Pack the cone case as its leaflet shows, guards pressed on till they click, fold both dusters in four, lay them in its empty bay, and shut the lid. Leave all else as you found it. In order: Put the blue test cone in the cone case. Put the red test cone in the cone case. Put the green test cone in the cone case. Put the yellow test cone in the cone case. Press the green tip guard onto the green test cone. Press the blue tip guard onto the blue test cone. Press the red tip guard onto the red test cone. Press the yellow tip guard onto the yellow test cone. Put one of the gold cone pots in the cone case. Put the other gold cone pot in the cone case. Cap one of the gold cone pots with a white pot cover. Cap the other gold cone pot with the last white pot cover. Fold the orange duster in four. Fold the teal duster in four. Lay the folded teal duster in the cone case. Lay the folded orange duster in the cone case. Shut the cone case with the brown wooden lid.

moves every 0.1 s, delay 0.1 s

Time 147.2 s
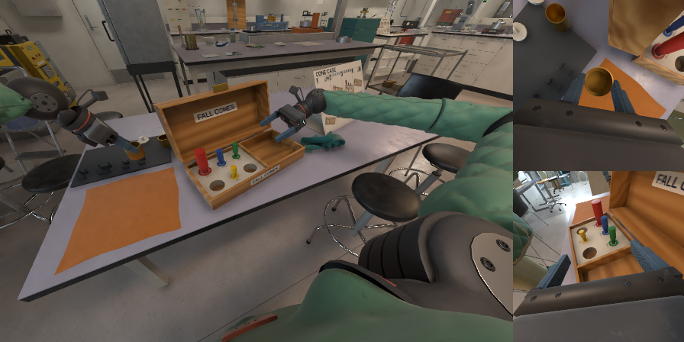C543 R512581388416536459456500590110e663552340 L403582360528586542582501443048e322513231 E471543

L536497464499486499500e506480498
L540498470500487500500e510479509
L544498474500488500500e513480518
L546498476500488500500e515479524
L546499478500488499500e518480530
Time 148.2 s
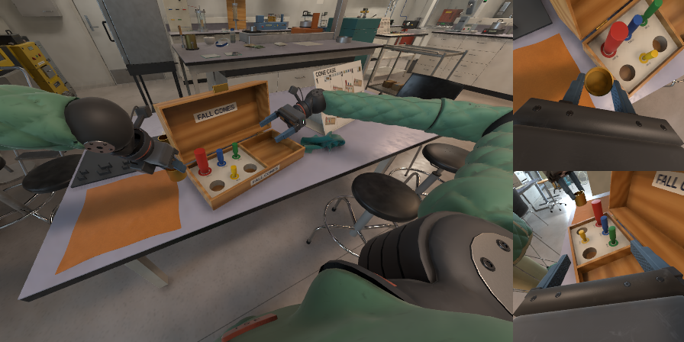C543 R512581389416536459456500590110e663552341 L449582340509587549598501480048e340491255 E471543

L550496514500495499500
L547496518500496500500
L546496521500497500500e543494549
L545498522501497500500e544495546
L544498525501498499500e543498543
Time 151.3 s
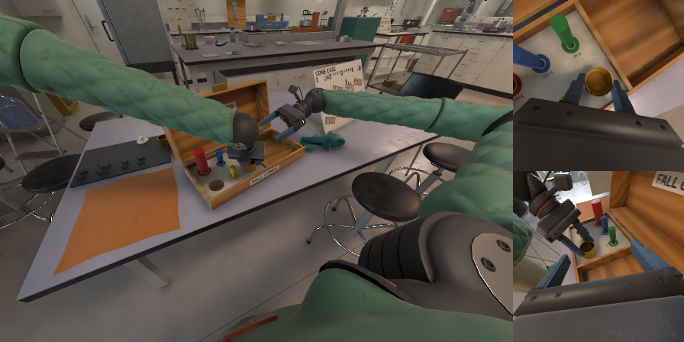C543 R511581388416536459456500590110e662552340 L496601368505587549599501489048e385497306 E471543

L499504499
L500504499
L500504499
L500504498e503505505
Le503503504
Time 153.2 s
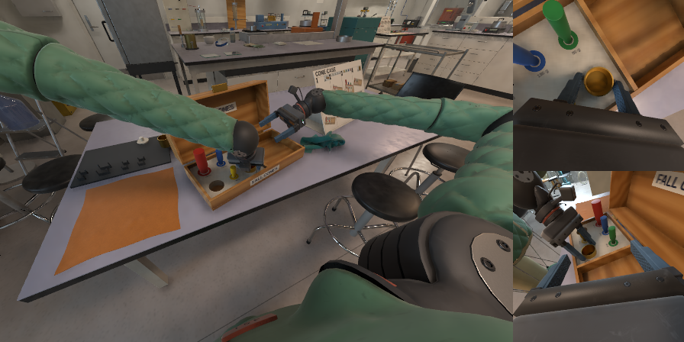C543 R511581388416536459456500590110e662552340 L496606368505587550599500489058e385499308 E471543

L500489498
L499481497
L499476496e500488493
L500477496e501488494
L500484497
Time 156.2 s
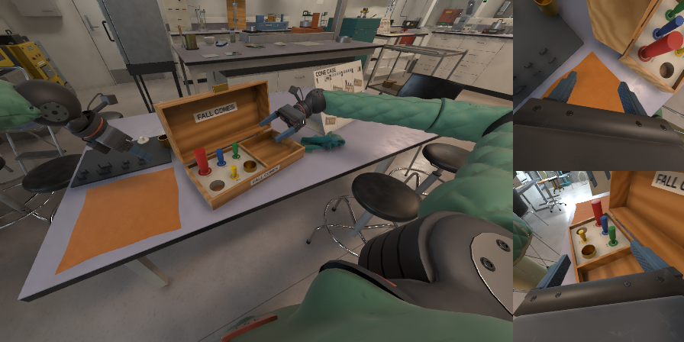C543 R512581389416536459456500590110e663552341 L408582359525589539585500447076e325509234 E471543

L462501535501512500500e498522516
L466504537501512500500e500523523
L474505541501511500500e504520531
L480507545501510500500e508519539
L489508548501508500500e512519545
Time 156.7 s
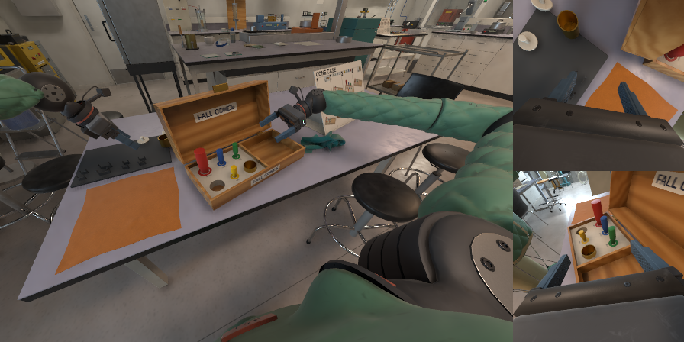C543 R512581388416536459456500590110e663552340 L392585380533588534572499431076e325519245 E471543

L497510549502506500500e515519547
L502511549502505499500e518520549
L503511549502504499500e521519550
L503509542502503499500e520517544
L503506533501503500500
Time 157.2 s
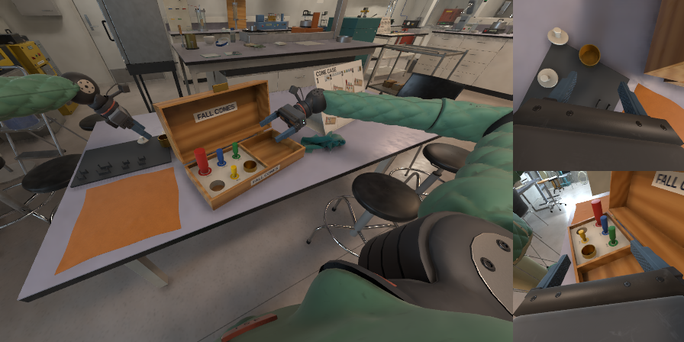C543 R512581388416536459456500590110e663552340 L391591404538587532565500424076e333527266 E471543

L502503518
L501499506501500500500
L500498499
hold
L500500499500500500497
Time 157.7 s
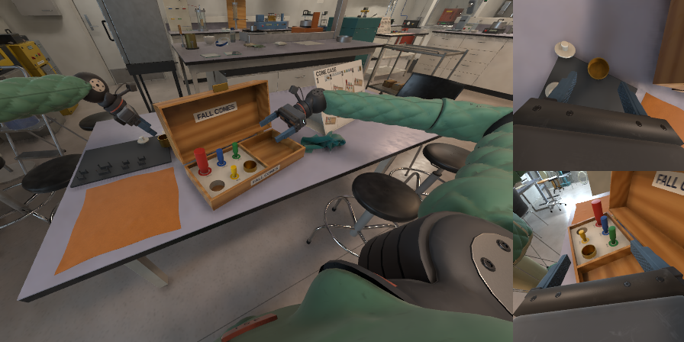C543 R512581388416536459456500590110e663552340 L392592409538587532564500423076e335529270 E471543

L503506501
L506511504
L508514505
L507514506501500500495
L507514505e508508514
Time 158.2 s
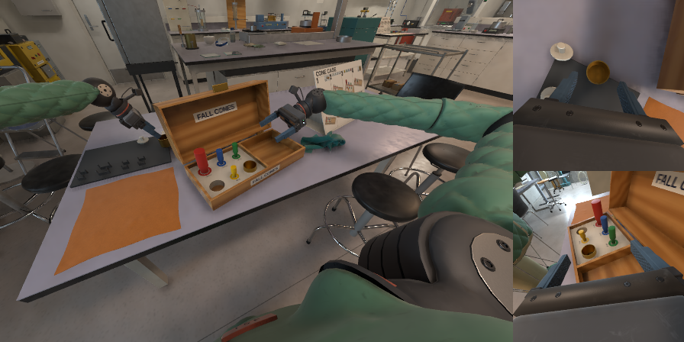C543 R512581388416536459456500590110e663552340 L395598411538587532564500423068e336532273 E471543

L507514505e508508513
L506510503
L504509502
L502506501
L502506501
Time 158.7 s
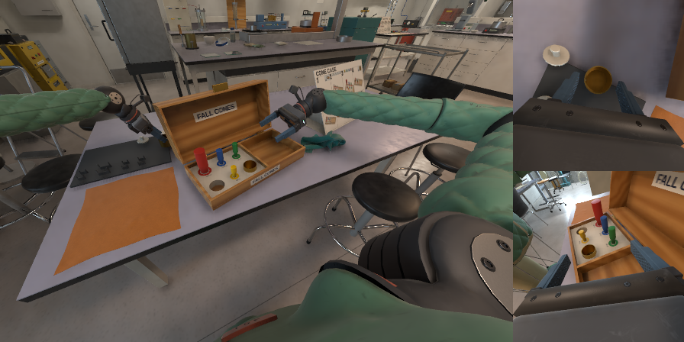C543 R512581388416536459456500590110e663552340 L397604414538587532564500423068e338534276 E471543

L501503500
hold
hold
L500499498500500500460
L500499499500500500460
L500499499500500500460
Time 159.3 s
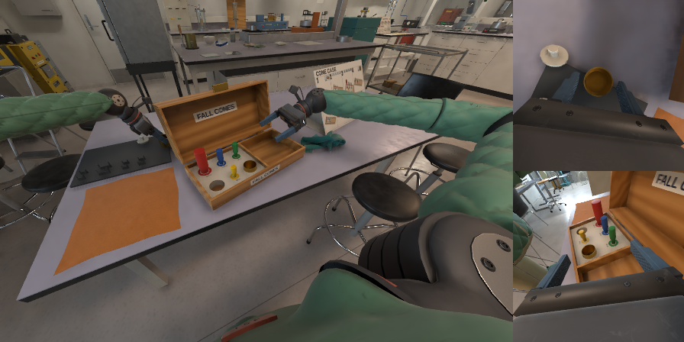C543 R512581388416536459456500590110e663552340 L398605414538587532564500423049e338535277 E471543

L500498499500500500460
L500498499500500500490
L500498499500500500490
L500498499500500500490
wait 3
L497486496
L494474492e499491496
L487465481e492487485
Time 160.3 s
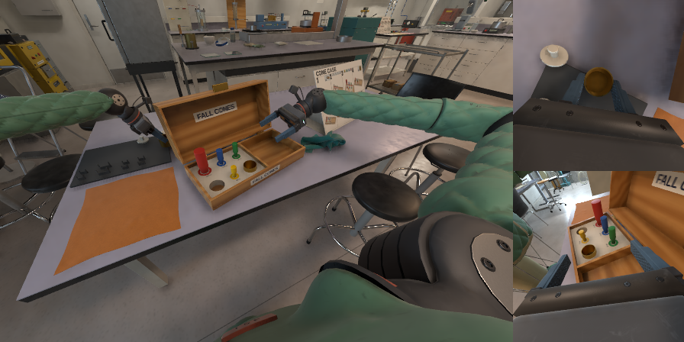C543 R512581388416536459456500590110e663552340 L397602413538587532564500423049e338532275 E471543

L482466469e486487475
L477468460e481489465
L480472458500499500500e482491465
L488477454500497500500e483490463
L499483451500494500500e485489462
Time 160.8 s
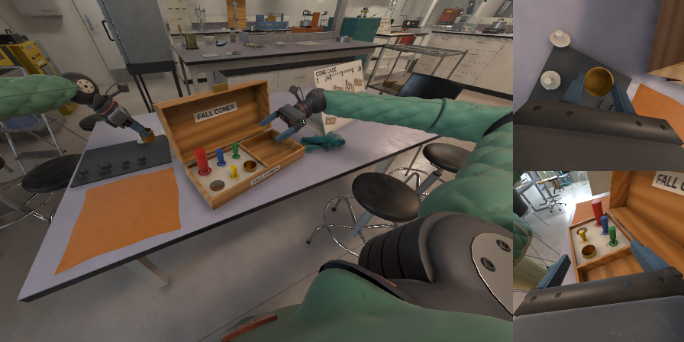C543 R512581388416536459456500590110e663552340 L389588397537587533565501424049e328525256 E471543

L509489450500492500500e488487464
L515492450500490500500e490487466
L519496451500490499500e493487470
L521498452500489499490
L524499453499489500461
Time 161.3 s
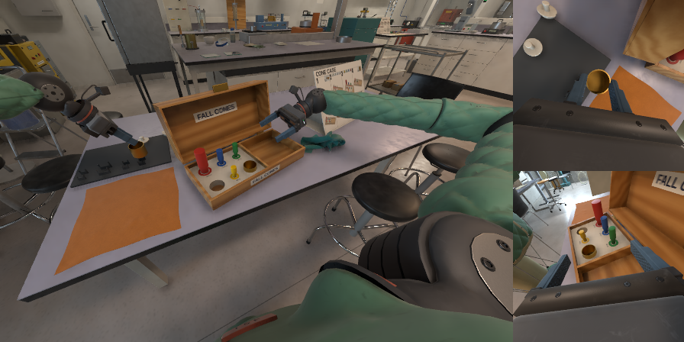C543 R512581388416536459456500590110e663552340 L395584372532586539577501436039e323516236 E471543

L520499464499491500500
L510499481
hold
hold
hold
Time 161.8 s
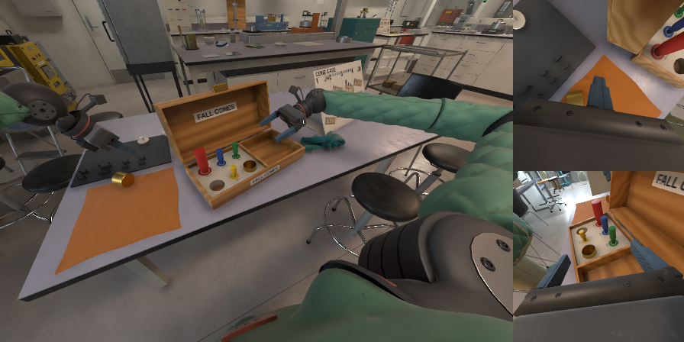C543 R512581389416536459456500590110e663552341 L401584361528587542583500444000e322514231 E471543

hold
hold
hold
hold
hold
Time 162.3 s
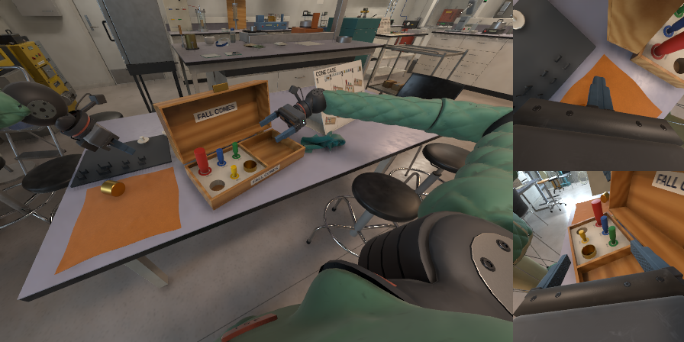C543 R512581388416536459456500590110e663552341 L401584361528587541583500444000e322514231 E471543

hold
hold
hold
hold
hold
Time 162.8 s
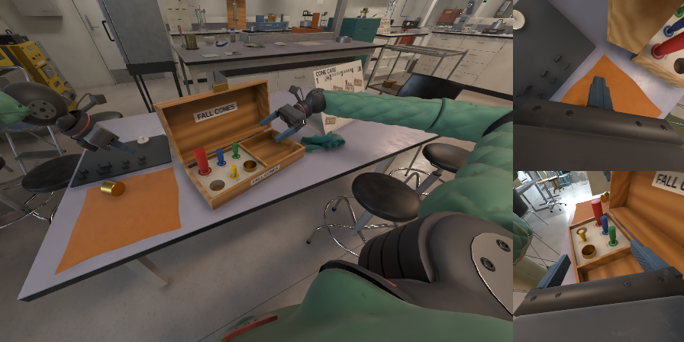C543 R512581388416536459456500590110e663552341 L401584361528587541583500444000e322514231 E471543

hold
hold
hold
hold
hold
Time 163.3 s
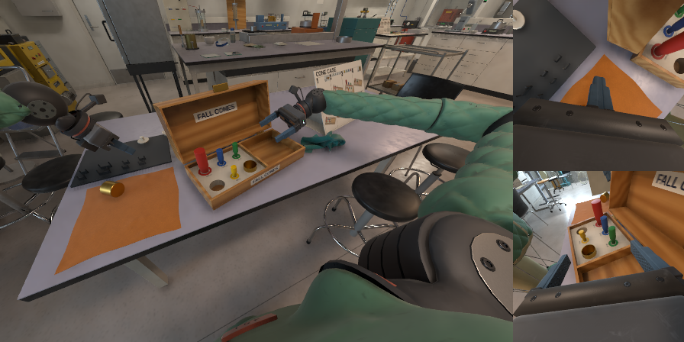C543 R512581388416536459456500590110e663552341 L401584361528587541583500444000e322514231 E471543

hold
L497499497498496499510
L494498495495492497516
L491498493492489495500
L489497492490487494510
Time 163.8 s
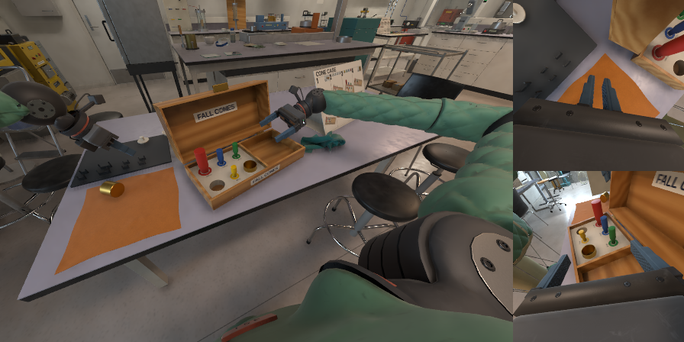C543 R512581388416536459456500590110e663552340 L400583360527588539587495450016e322514230 E471543

L488498492489486495500
L488497492488486495510e502495503
L489498491488486494500e502495503
L489497491489485494509
L489497491489485494500
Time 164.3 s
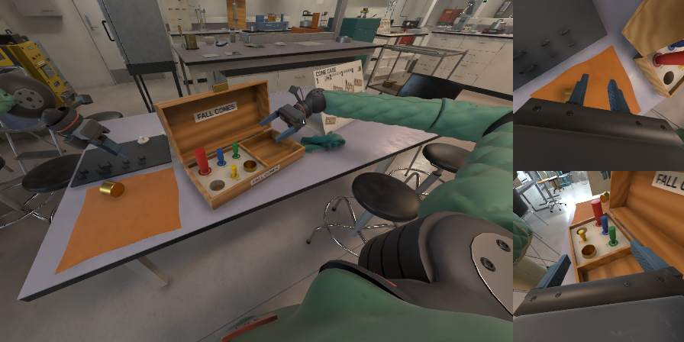C543 R512581388416536459456500590110e663552340 L394583356528592528594478475045e322512228 E471543

L488497492489486494510
L488498492489486494500
L489498492489486495509e502497503
L489497491488485495500e502496503
L491497492489486494508e501499503
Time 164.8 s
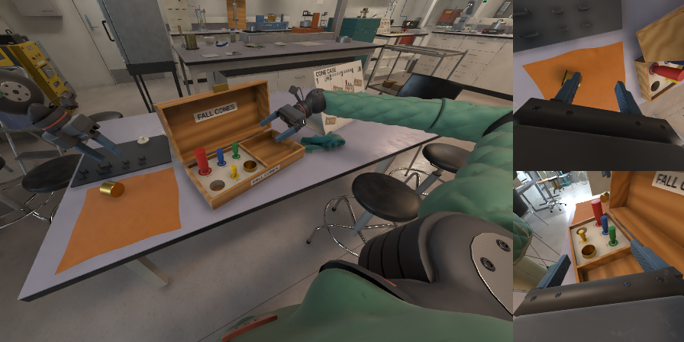C543 R512581389416536459456500590110e663552340 L389582352532593518594467506064e323510227 E471543

L490498492489486494500
L490500492489486494506
L492500493489486494500
L493500493488485494504
L494500493489486495500e501500505
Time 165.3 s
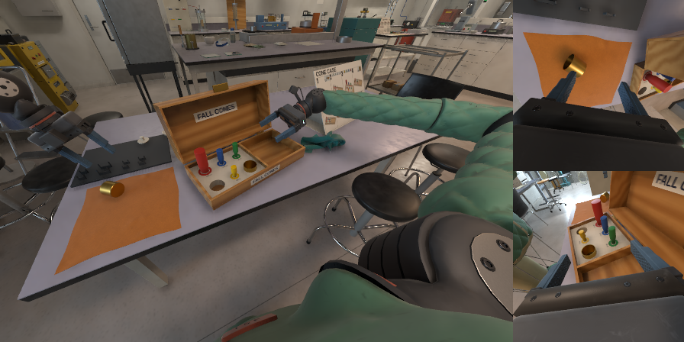C543 R512581389416536459456500590110e663552341 L384582349539592508585461536082e322511226 E471543

L495502493489486494500e501499504
L496502494489486494500
L496503494489485494503
L497504495489486495500
L497505495489486494500e497512505
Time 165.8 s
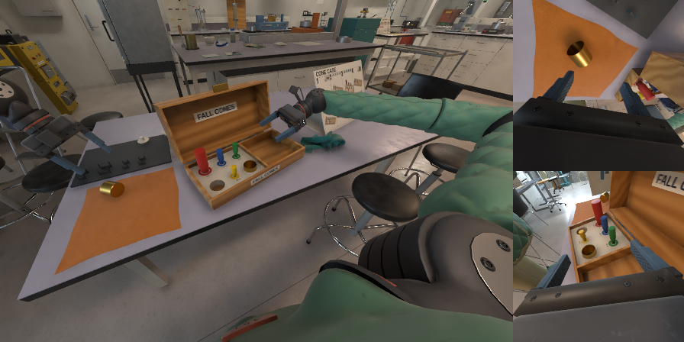C543 R512581388416536459456500590110e663552340 L382584346547588501567463564085e322511226 E471543

L498504495489486494500e495519505
L498505495489486494500e496516504
L499505495489485494500e498511505
L500505495489485494500e497515504
L499505495489486494500e495520502
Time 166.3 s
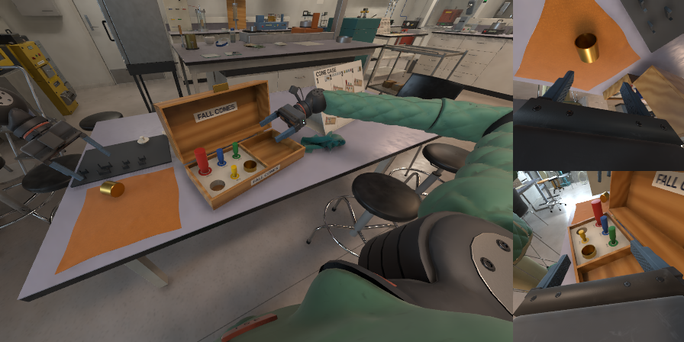C543 R512581388416536459456500590110e663552340 L381587344556583497544473585085e320518225 E471543

L498505495489486494500e496517502
L498505496489486494500
L499505496489486495500
L499505497489485495500e497514501
L499504497490486494500e495521498
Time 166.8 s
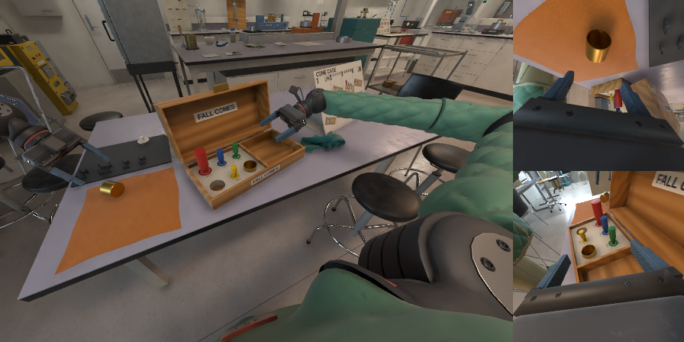C543 R512581389416536459456500590110e663552340 L381590343565576497519488598085e318524223 E471543

L498504496491488495500
L499503496493491496500
L500501498496495498500
hold
hold
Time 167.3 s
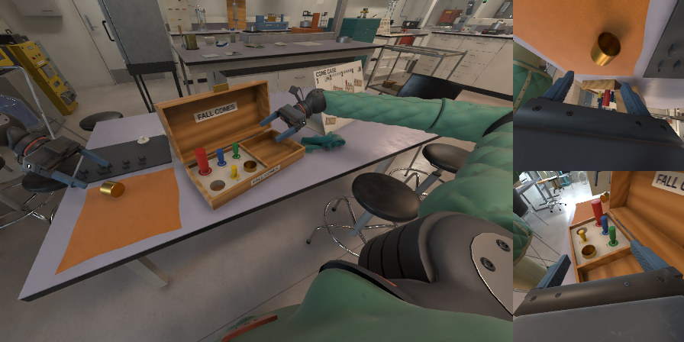C543 R512581389416536459456500590110e663552341 L380592342570571499502500600085e317528221 E471543

hold
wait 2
L500499498
hold
hold
L499499499
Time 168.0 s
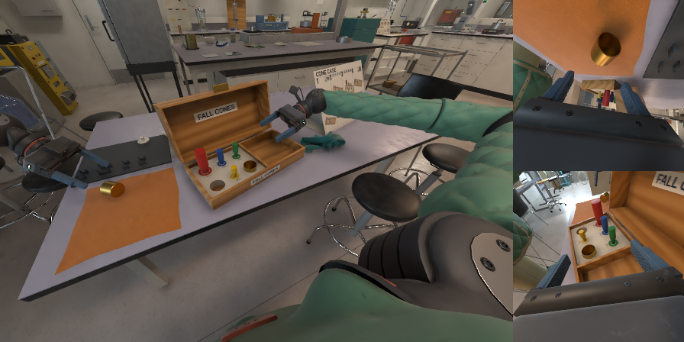C543 R512581389416536459456500590110e663552340 L380592342570571499502500600085e317528221 E471543

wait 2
L500506500500504499497
L500513500500508499492
L500521501500512500500
L500525502500513500496
L500527501500510500500e504512526
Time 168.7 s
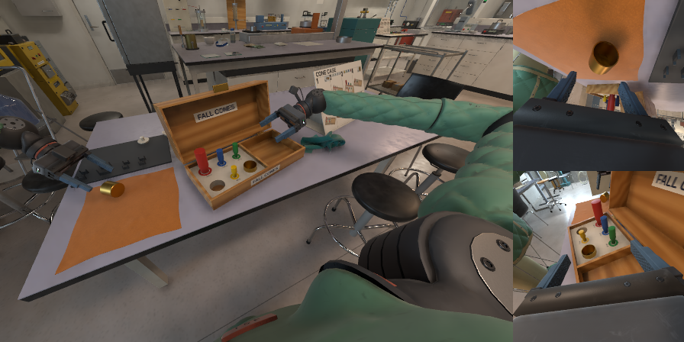C543 R512581389416536459456500590110e663552341 L380600343570571488517500599073e318532228 E471543

L500527499500506500497e503512520
L500522498500503500500e502510514
L500517499e502508512
L499509499
hold
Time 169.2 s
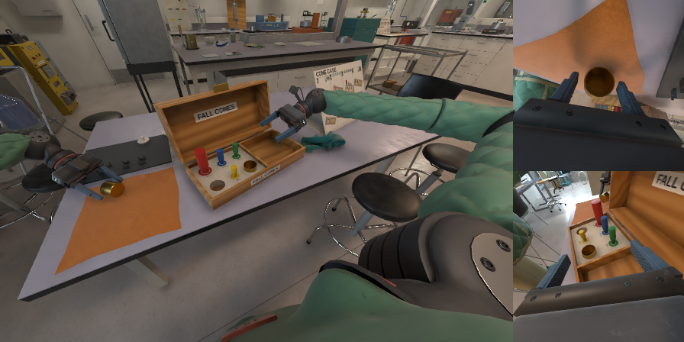C543 R512581388416536459456500590110e663552340 L380611343569570484523500597070e318535233 E471543

hold
hold
L500499499500500500460
L500499499500500500460
L500499499500500500460
L500499499500500500460
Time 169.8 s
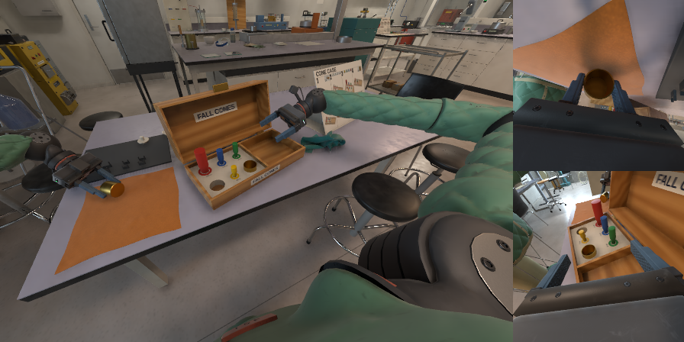C543 R512581388416536459456500590110e663552340 L380611343569570484523500597048e318535233 E471543

L500499499500500500490
L499499499500500500490
L499499499501500500490
hold
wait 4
L501490499
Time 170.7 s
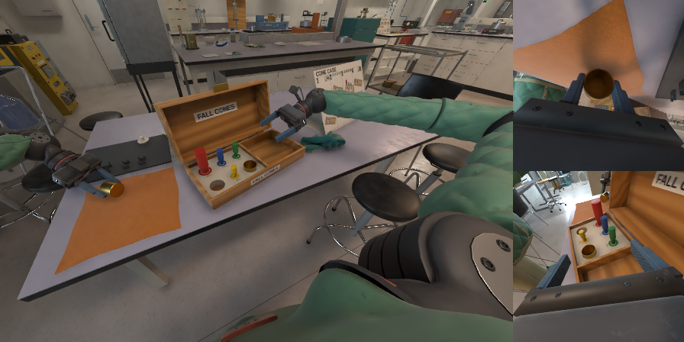C543 R512581388416536459456500590110e663552340 L380611343569570484523500597048e318535232 E471543

L502482498
L502476498500500500500
L502476498
L502477498e502492503
L502478498e502491503
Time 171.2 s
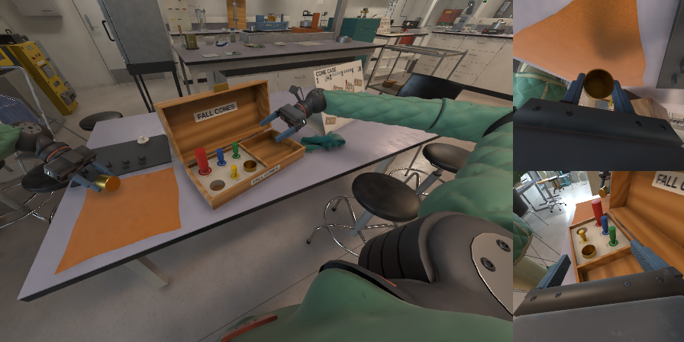C543 R512581388416536459456500590110e663552340 L381601343569571484523500597048e318532231 E471543

L502477499
L501479499
L500486498
L500493498
hold
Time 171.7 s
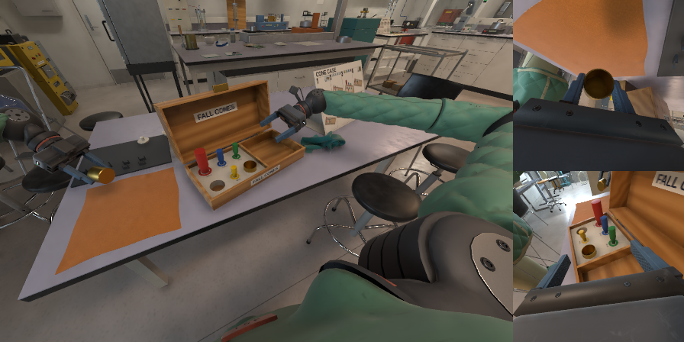C543 R512581388416536459456500590110e663552340 L382594342569571484523500597048e318529229 E471543

hold
L504498498502502502500
L509497497503505505500
L514496495505508507500
L517495494506510509500
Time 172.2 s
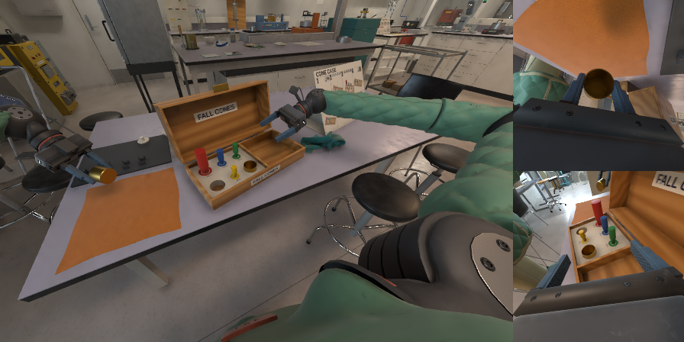C543 R512581388416536459456500590110e663552340 L385593342564575483529498596048e319527231 E471543

L518495494506511509500e507485514
L519494494506511510500
L518495495507511510500
L518495495507511510500
L517495495506511509500
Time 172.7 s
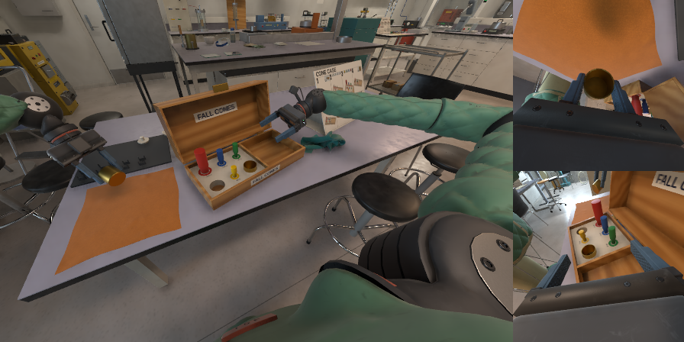C543 R512581388416536459456500590110e663552340 L395591339546587481548494588048e322518235 E471543

L518494495506511509500
L518494495507511509500
L519494495507511510500
L518494495507511510500e511483515
L518494496507511509500e512482515
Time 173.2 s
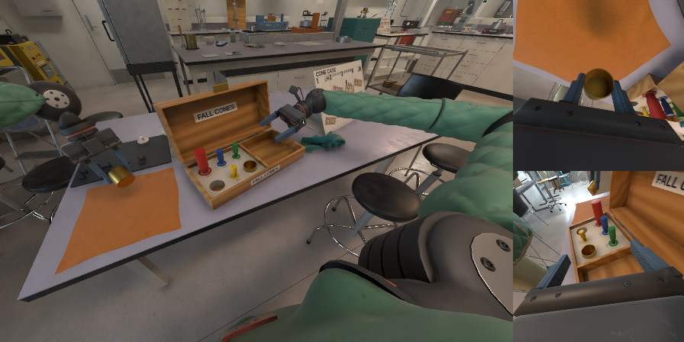C543 R512581388416536459456500590110e663552340 L404589338526595485565494576048e326510240 E471543

L518494496507511509500e511485515
L519495496508511508500e511487515
L519495497508510508500e510488514
L520496497509510508500e510488514
L521496498510511507500e510490514
